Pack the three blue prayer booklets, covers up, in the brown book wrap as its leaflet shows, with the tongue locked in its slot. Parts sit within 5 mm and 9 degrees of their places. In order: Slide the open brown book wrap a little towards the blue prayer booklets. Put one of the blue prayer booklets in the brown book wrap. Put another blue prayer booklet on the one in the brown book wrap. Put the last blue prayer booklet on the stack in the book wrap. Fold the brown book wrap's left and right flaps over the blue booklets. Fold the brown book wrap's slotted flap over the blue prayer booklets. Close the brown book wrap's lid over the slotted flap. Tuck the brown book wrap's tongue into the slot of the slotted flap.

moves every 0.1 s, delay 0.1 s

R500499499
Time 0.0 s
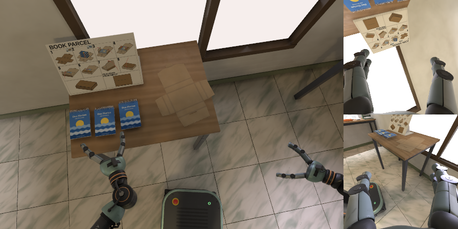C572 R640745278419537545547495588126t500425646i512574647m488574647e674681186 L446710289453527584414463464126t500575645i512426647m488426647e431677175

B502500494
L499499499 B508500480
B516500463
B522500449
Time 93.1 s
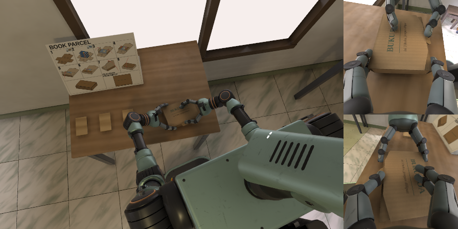C572 R529774340415549481470484594065t500457646i512539646m488539646e609715284 L508780338574560531538501408122t500571646i512433648m488431647e494712253

R509501491
R506501493i500502500
Rm500498500
Ri500501500
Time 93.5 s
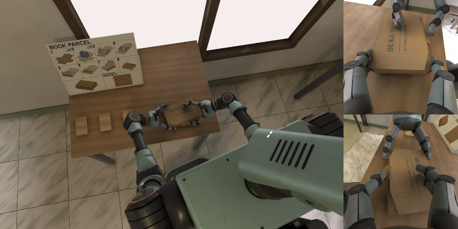C572 R532774338415549481469483594065t500459646i512540646m488542647e611715281 L508780338574560531538501408122t500571646i512433648m488431647e494712252

Rm500497500
hold
Rm500496500
R500499499500500500500 L500499499500500500500
hold
Rm500496500
Rm500496500
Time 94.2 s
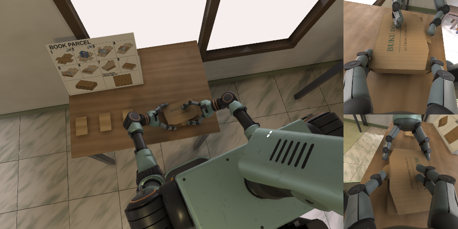C572 R532774338415549482469482594065t500459646i512540646m488542647e611715281 L508780338573560531539501408122t500571646i512433648m488432647e494712252

hold
Rm500495500
R502500498499500499500 L500500499501501500500
R503500498
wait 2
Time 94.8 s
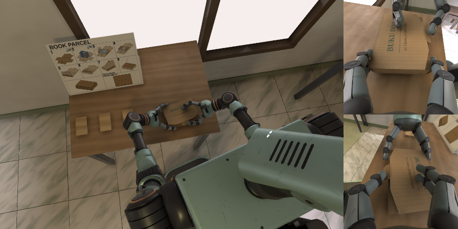C572 R532774338415550482469483594065t500459646i512540646m488541647e612715281 L508780338574560531538501408122t500571646i512433648m488432647e494712253

R503495487493504497500t500498500i500502500m500497499 Lt500493503i500511503m500505502
R505489476487507495500t500497500m500498499 Lt500497501i500505501m500502501
R507491472490506496500i500502500m500499500 L500500498t500499500i500499500m500499500
R507497475m500501500 Lt500501500i500498500m500498500
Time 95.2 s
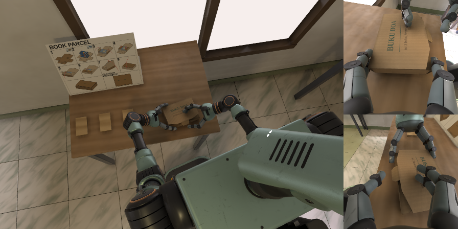C572 R534771332416552481475495597067t500457646i512542646m488540646e613715275 L508780338574560531538501408124t500572646i512433648m488431647e494712252

R504502485 Lt500503500i500497500m500498500
R502505494499500500500 Lt500504499i500497499m500497500
R500506500m500500501 Lt500505498i500494498m500494499
R500506502 Lt500504497m500494498
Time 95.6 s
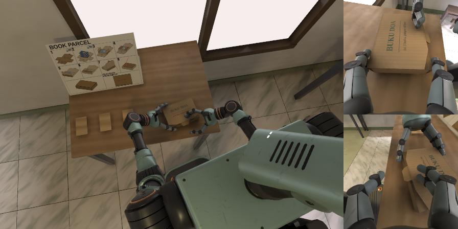C572 R535772326417552481476497597069t500456646i512542646m488542646e615714269 L508780337574560531538501407126t500576645i512429647m488426646e494712253

R500505501 Li500495498m500497499
R500506501m500502500 Lt500500499
Rm500503500 Lm500501500
Rm500505501 Lt500499501
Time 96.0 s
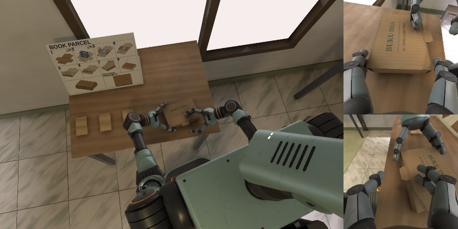C572 R535773327416551482476495597067t500456646i512542646m488539646e615714270 L508780337574560531538502407126t500579643i512423645m488422645e494712253

Rm500506501
Rm500507501
Ri500499500m500503501 Lt500494502i500505501m500504502
R500504500t500504500i500497500m500499501 L501500501i500511502m500511502
R500502501t500509499i500493500m500495500 L502500501i500510501
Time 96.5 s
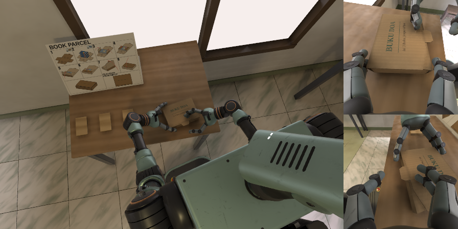C572 R535773327416551482476495597067t500456646i512542646m488539646e615715270 L508780337574560531538502407126t500577644i512424645m488423645e493712253

R500501500t500513498i500490499m500493500 Lt500496500m500497499
R500500499t500499500i500501500m500504501 Lt500497501i500501500m500501501
R501497498m500506501 L501499499t500493503i500504502m500506502
R500495499t500493501m500507501 Lt500489504i500509503m500513503
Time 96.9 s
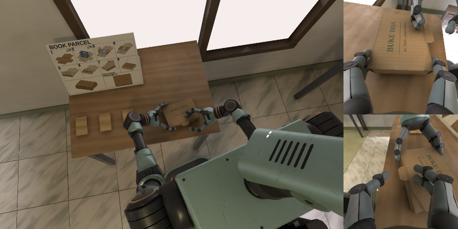C572 R535773328416552482476496597053t500466645i512535646m488536646e614715270 L509780338574560531538501407126t500572645i512432646m488427646e494712253

R496491504499496500500 Lt500487504i500511503m500511503
R492489508499493501500m500504500 Lt500487503i500512502
R488489509499495501500
R485489508
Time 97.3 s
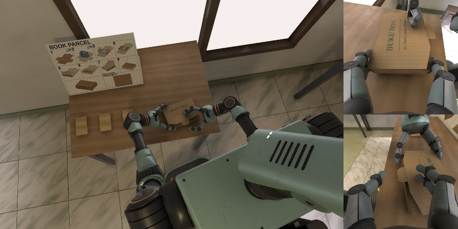C572 R533770329417551477471497596065t500459646i512540646m488542647e613715274 L509780338574560531538501407121t500570646i512433647m488431647e494712253

R490493504m500500501 Li500511503
Rm500499500
Rm500498500
hold
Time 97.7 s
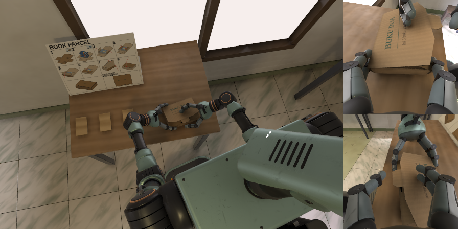C572 R529767332418551475470498595066t500459646i512540646m488544647e609715276 L509780338574560531538502407121t500570646i512433647m488431647e494712253

Rm500497500
hold
R500499501498499499500m500496500
R499498504494500498500
R498498505491500498500m500496500
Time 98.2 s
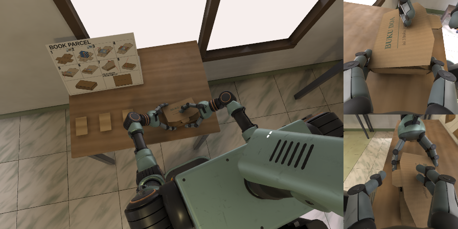C572 R529767332418551474469500595065t500459646i512540646m488542647e609715277 L509780338574560531538502407121t500570646i512433647m488431647e494712253

R498498506490500498500
R497499507491500498500
R497500508494500498500
R498503505501500500500m500501500
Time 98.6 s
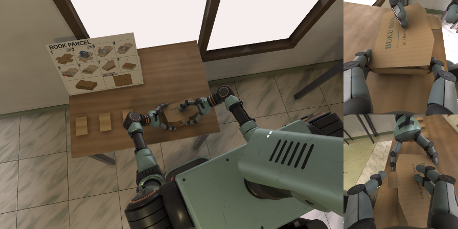C572 R527766336420550467470514594063t500459646i512540646m488538647e606715285 L509780338574560531538501407121t500570646i512433647m488431647e494712253

R499506501509500502500m500502500
R500507497513500503500m500503500
R501507496514500504500
R501506497513500504500m500504500
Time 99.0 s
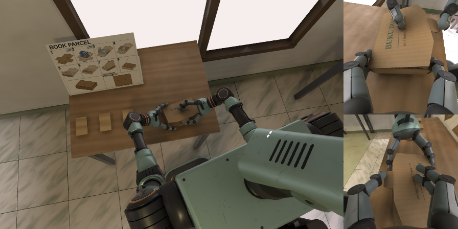C572 R527768336418551474469500595064t500459646i512540646m488538646e607715283 L509780338574560531538502407121t500570646i512433647m488431647e494712253

R501505498511500503500
R501503499507500502500
R500501499503500501500
hold
